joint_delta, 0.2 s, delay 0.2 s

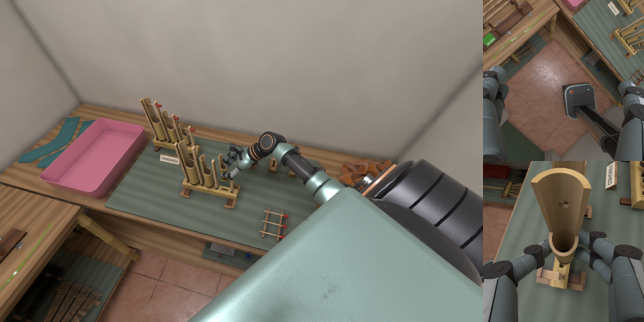R joints 3 29 84 68 -62 28, 542 -296 196, 47 54 -70, 76 -66 1, 22, tips 0 -20 145, 12 18 146, -12 20 146. L joints 35 113 113 -54 87 -74, 386 399 720, 39 -19 -90, -16 -98 14, 126, tips 0 75 145, 12 -74 147, -12 -74 147. Torso joints 902. Base. Head -38 52. Camera 111 -45 877, 49 -38 -78, -61 -79 0

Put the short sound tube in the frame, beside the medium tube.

R503464431500527430485t500505498i500495498m500497499 L501498500499501501500 B500500500
